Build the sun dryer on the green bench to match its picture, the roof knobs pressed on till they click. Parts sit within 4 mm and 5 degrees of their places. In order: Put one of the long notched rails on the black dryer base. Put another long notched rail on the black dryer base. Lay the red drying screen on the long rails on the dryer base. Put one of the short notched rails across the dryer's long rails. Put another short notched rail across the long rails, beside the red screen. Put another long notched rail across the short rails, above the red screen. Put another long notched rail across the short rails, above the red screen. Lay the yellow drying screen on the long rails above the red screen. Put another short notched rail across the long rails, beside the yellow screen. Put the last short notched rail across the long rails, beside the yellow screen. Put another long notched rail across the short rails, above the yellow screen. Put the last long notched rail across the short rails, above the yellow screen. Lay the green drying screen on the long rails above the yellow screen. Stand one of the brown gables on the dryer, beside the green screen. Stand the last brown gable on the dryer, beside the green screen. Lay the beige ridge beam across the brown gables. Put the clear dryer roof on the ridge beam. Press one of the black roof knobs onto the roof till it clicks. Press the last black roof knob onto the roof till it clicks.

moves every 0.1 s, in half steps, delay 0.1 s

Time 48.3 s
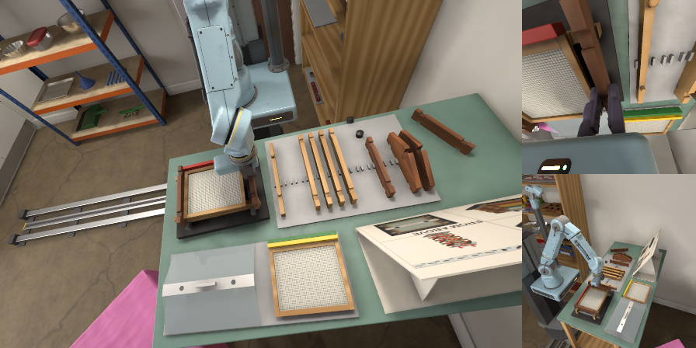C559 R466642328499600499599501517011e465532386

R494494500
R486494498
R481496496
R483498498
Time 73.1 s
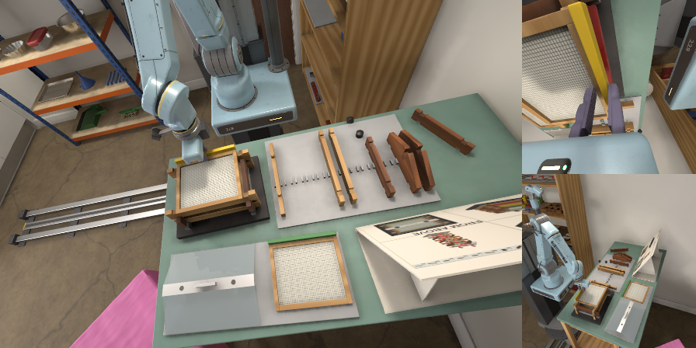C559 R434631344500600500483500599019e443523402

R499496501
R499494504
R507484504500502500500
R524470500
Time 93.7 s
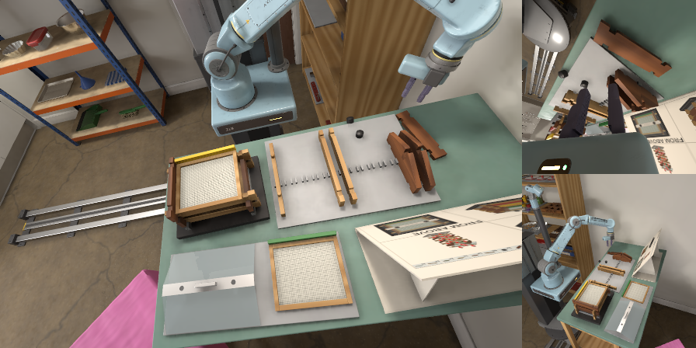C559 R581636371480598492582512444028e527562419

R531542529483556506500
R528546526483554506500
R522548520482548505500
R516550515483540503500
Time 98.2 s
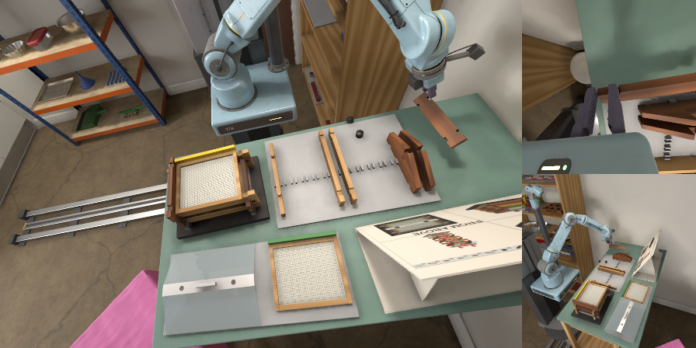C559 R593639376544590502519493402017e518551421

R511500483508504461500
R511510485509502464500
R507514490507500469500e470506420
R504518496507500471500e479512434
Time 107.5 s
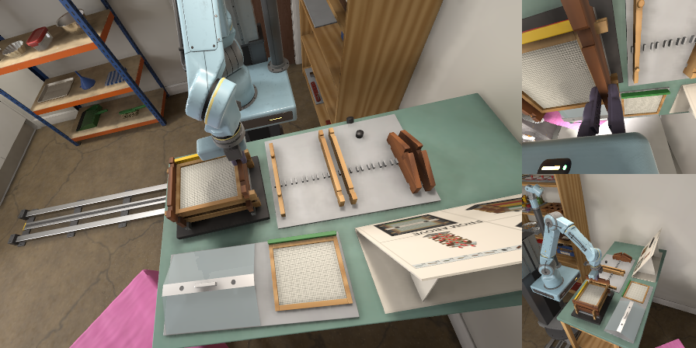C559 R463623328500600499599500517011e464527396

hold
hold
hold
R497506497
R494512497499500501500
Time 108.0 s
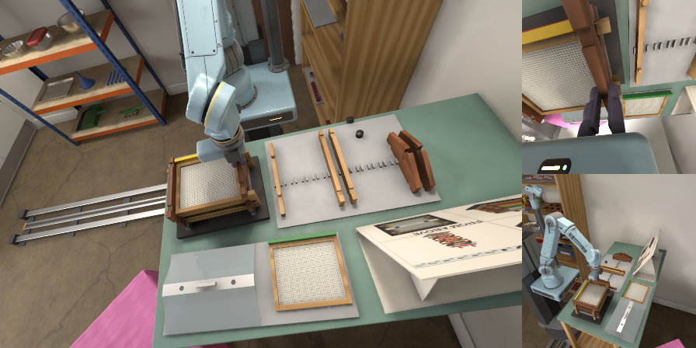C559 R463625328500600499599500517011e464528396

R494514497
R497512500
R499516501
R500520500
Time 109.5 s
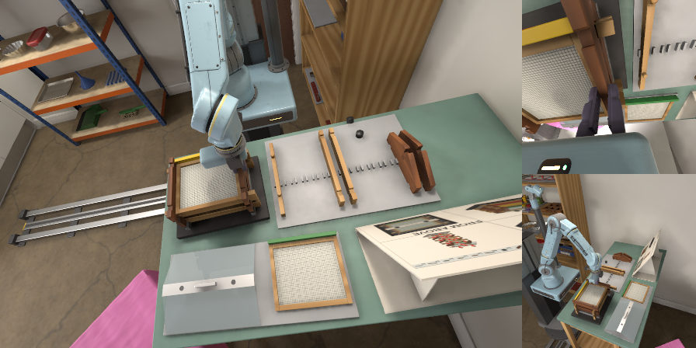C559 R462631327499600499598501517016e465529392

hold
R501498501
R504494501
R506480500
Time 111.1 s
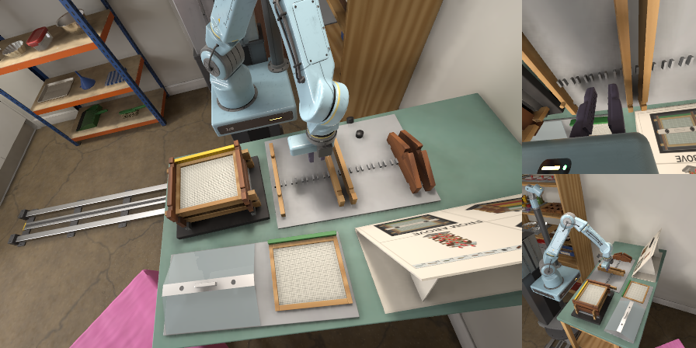C559 R514644337499600499599501513018e491538395

R507512501
R500504500
hold
hold
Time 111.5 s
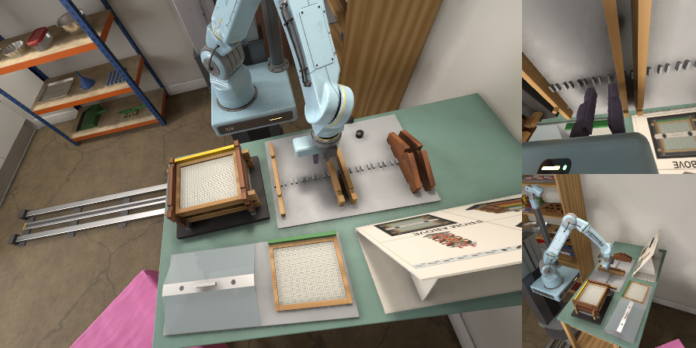C559 R515646337499600498599501513018e493540394

R523512502501502499500
R541522505
R537522504
R518516501
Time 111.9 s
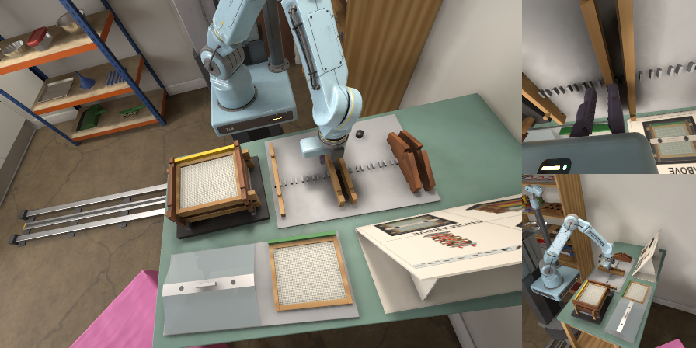C559 R521649338500600499599500512018e496542393

R506518500
R501522501
R497522500
R494518500499500499482
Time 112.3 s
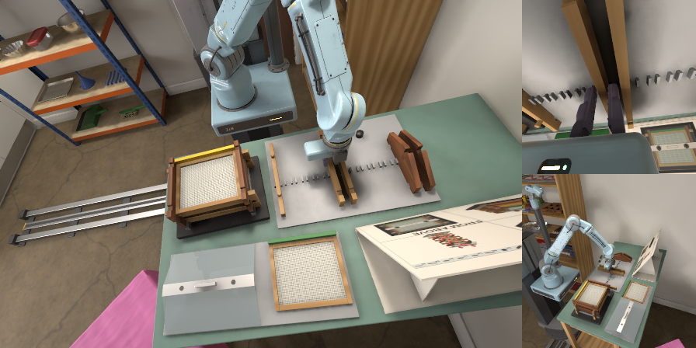C559 R522653338500600499599500512018e499544392

R494510500
hold
hold
R501496499
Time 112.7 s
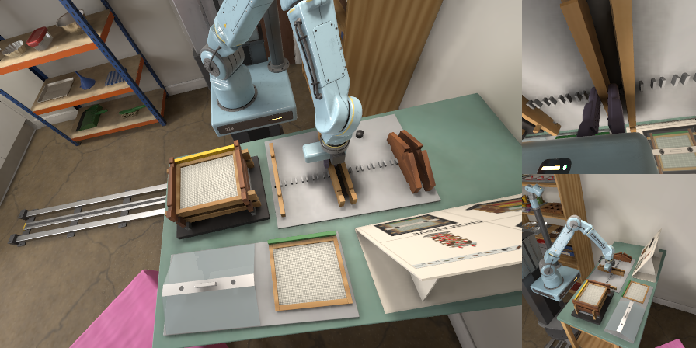C559 R521655338501600499599500512011e499545391

R501480499
R499458499500496500500
R491426498500484500500
R479400494500470500500
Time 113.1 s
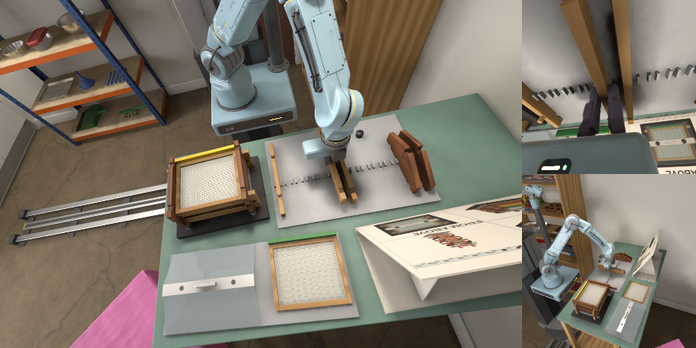C559 R521649338501600499599500515011e497543392

R458392486500456500500
R440402480500446500500e431460518
R420418472501442501500
R407430468500440500500
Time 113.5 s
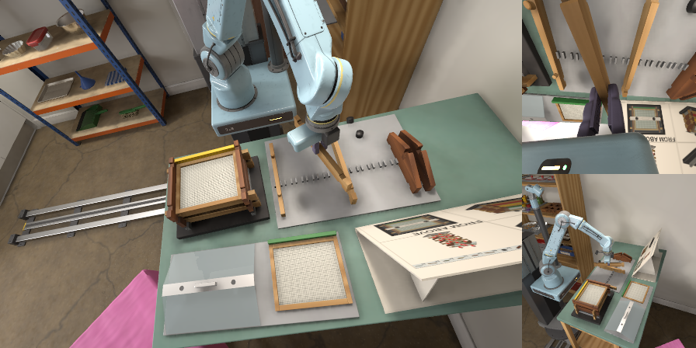C559 R511627334501600499588500548011e483533397

R398448463500440500500
R394460462499442501500
R387470461499440501500
R384480461500440500500
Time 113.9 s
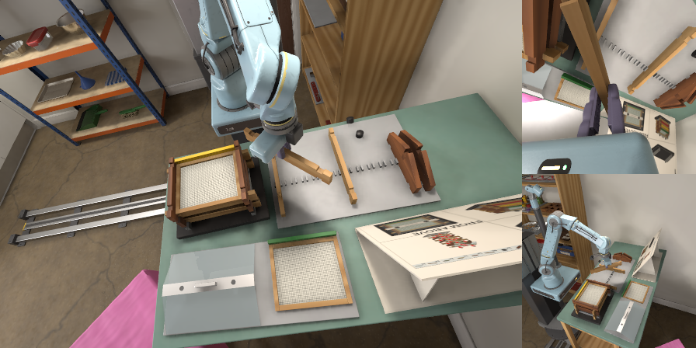C559 R488616326500600499558501582011e469528397

R387490461500440500500
R385496459499440501500
R382502459499440501500
R387508461500442500500
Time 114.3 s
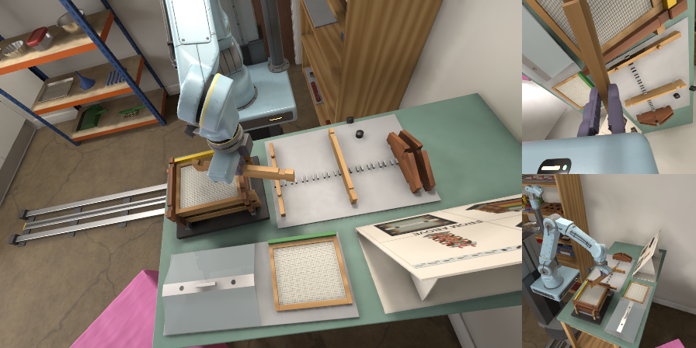C559 R462614317500600499516501599011e458528392

R398512463500452500500
R410518468500464500500e470516464
R440522480499480499500
R471524490
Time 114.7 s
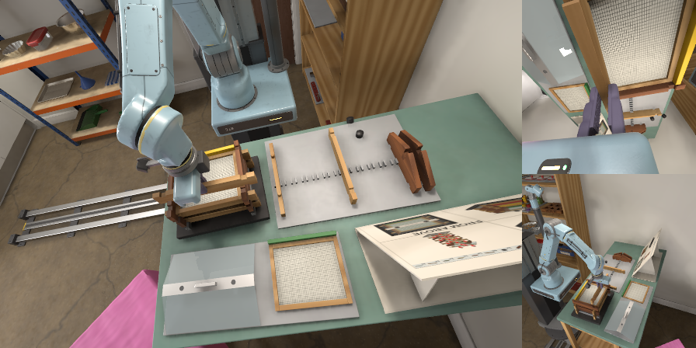C559 R441617310500600500484500599011e450531384

R491516498499498501500
R499508499
hold
hold
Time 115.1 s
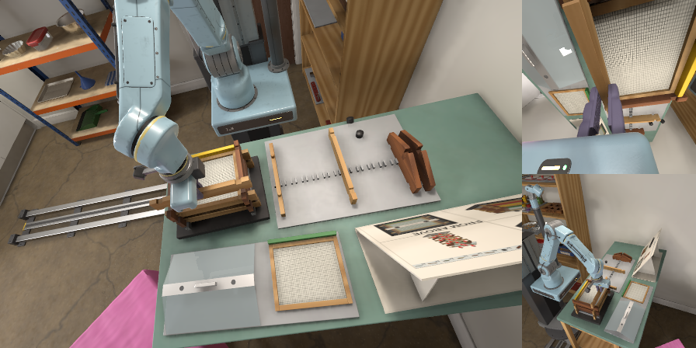C559 R439620309500600499482501598011e448532382

hold
R500510500
R500520500503500500500
R500524500
R500520500
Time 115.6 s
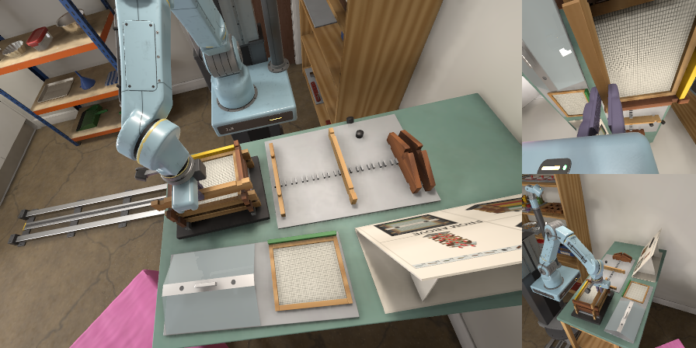C559 R439622309500600500482500598011e449533380

R499518501
R500514500
R500508500
hold
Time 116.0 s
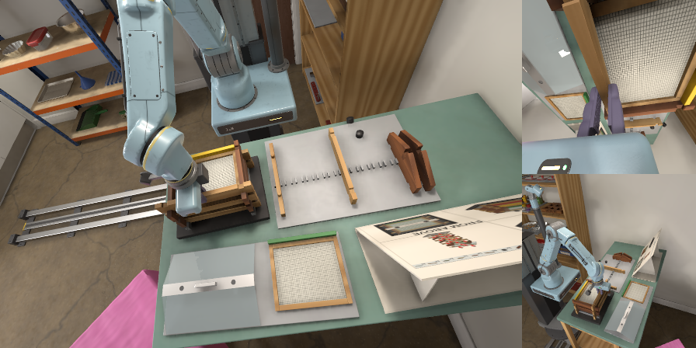C559 R439626309500600500482500598011e449534379

R500504500
R500502500
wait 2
R500502500500500500510
R500502500500500500507
hold
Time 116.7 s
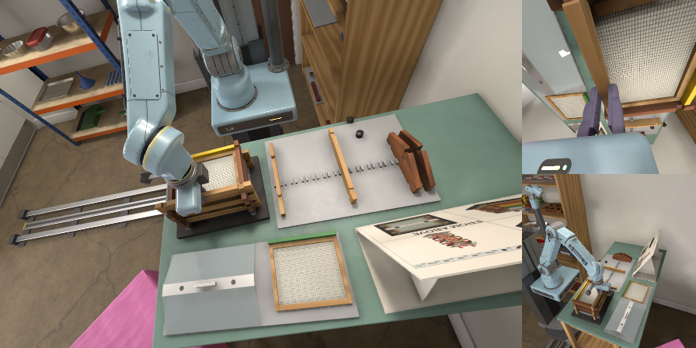C559 R439626309500600500482500598012e448534379

hold
R501498501
R500494503
R502480504
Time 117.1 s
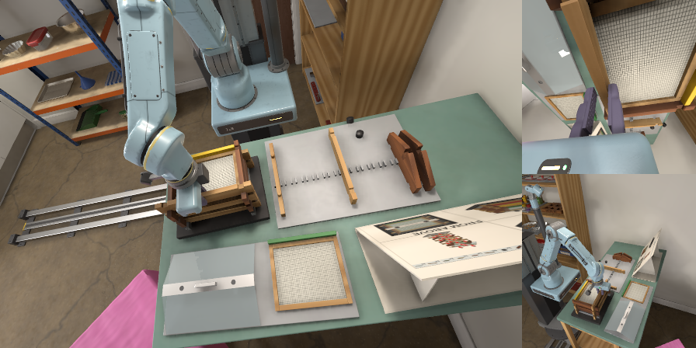C559 R439626309500600500482500598018e449534379

R504458504
R529448510500512500500
R566454523500532500500
R593470532501546501500
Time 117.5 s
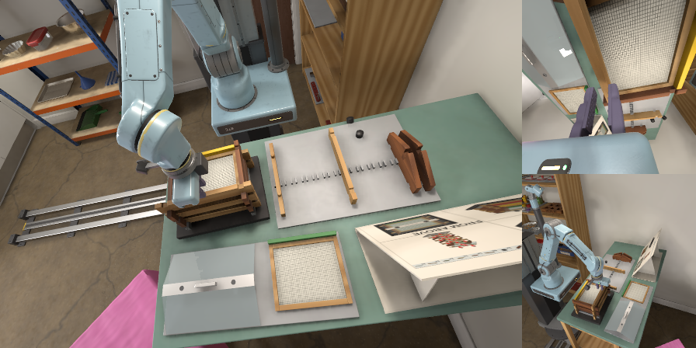C559 R443617311500600500489500599018e449531383

R603488536501554501500
R605504534500556500500
R605514534500556500500
R606520535500558500500e553500519
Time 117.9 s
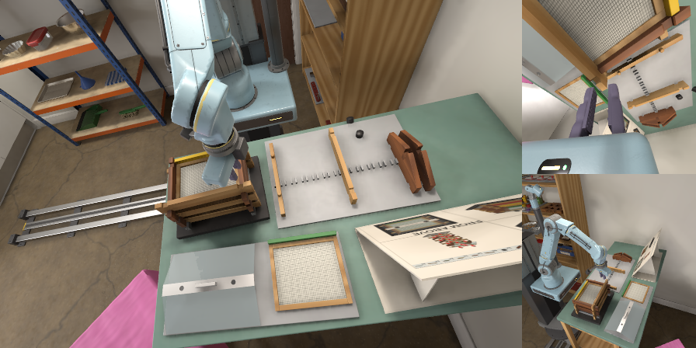C559 R466615318500600500529500596018e458528391

R605524534500556500500
R602530534500556500500
R600534533500558500500
R598536533500556500500
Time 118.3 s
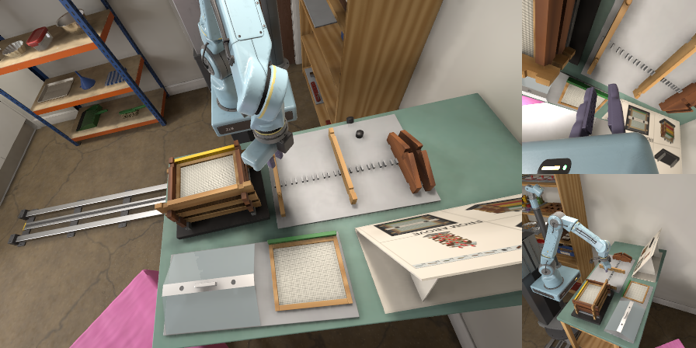C559 R489621326500600499567501575018e469529395

R598540533500556500500
R596548532500556500500
R592554530500556500500
R582560527500552500500
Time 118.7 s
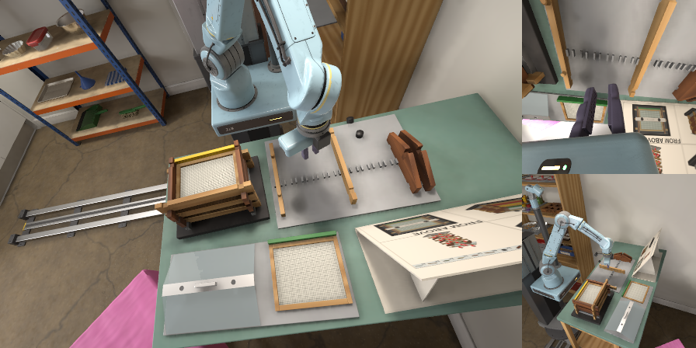C559 R510631333500600499591501540018e482533396

R567562521500544500500
R544556514499530499500e552532499
R523542508499514499500
R507526504
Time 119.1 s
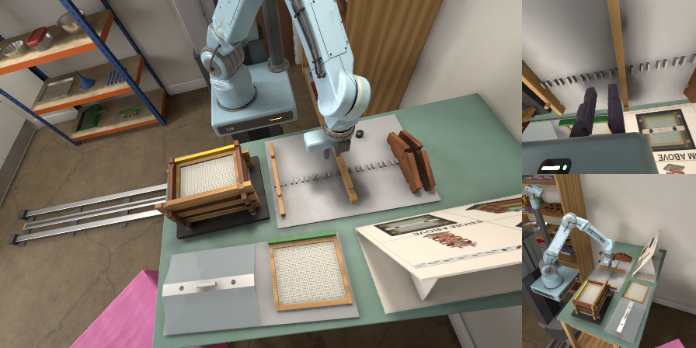C559 R523643338500600498599501513018e496540396

R500516500
hold
hold
R500500500
hold
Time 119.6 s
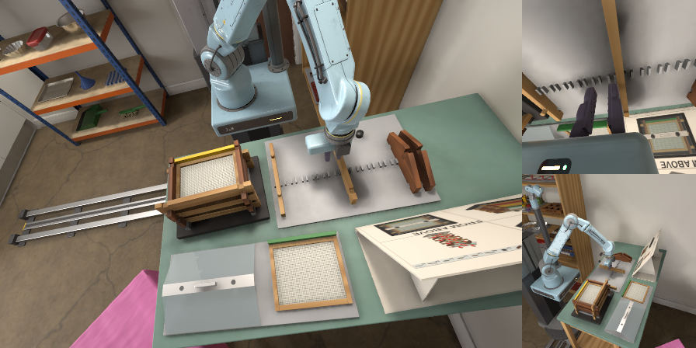C559 R523646338500600498599500513018e498542396

hold
R521510503
R540520504
R536522506501500501500
R519516504
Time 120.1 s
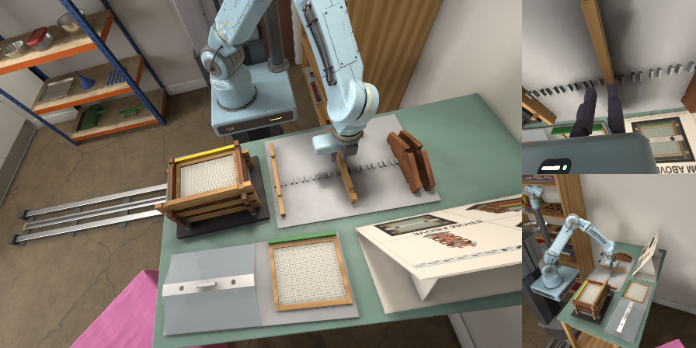C559 R529649338500600498599501513018e501544395

R507518501
R503524500
R496522499
R493518499500500500482
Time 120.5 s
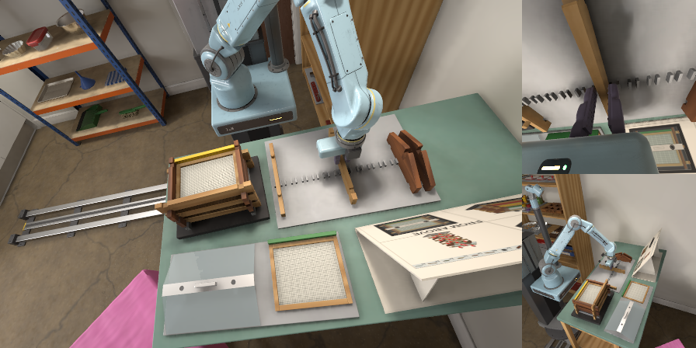C559 R530654339499600499599501513018e503547394

hold
hold
hold
R500498500
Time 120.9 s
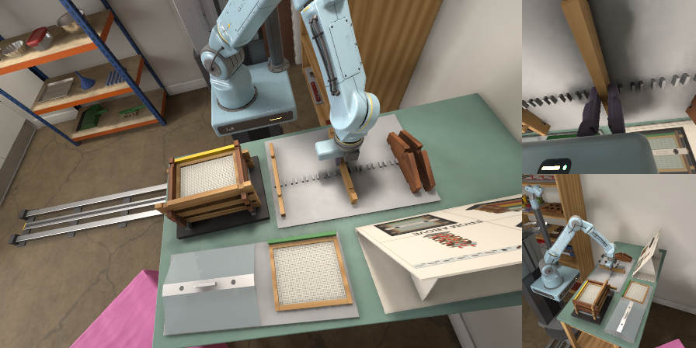C559 R529655339499600499599501513011e504548393

R500482500
R497458500500498500500
R480428501500484500500
R458408502500468500500
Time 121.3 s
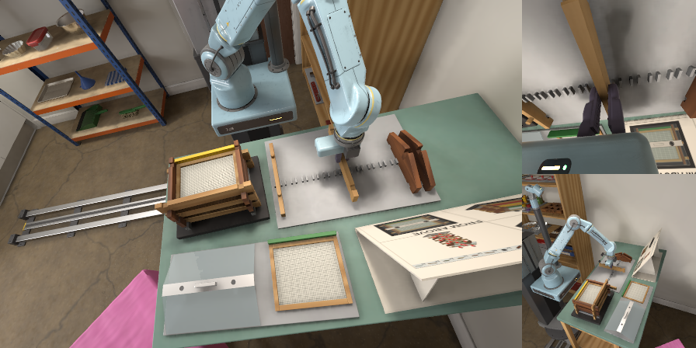C559 R529649339499600499599501515011e502546394

R429406503500456500500
R408418502500446500500
R394432503500440500500
R387442504500440500500
